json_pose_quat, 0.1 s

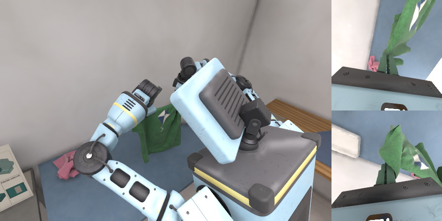R 549 -118 417, 27 1 -96, -58 80 -15, 3. L 546 111 411, 50 -12 -86, -86 -6 -50, 4. Base. Camera -63 443 911, 64 -51 -57, -61 -80 2
{"right": {"position": [0.549, -0.118, 0.417], "rotation": [0.134, -0.315, 0.939, -0.037], "gripper": 0.003}, "left": {"position": [0.546, 0.111, 0.411], "rotation": [0.137, -0.692, 0.671, -0.230], "gripper": 0.004}, "base": [0.000, 0.000, 0.000]}

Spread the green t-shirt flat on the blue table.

{"right": {"position": [0.549, -0.117, 0.416], "rotation": [0.121, -0.386, 0.913, -0.050], "gripper": 0.000}, "left": {"gripper": 0.006}}
